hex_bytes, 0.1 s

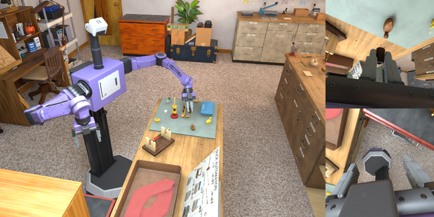R -372 796 900, 0 100 0, -91 0 -40, 94. L 186 978 1431, 9 81 -58, 99 -1 14, 17. Base. Camera 1130, 0 56 83, 100 1 0

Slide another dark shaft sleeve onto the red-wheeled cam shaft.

80080080080080080000082D77E74B8767EE8C5FFF800800800
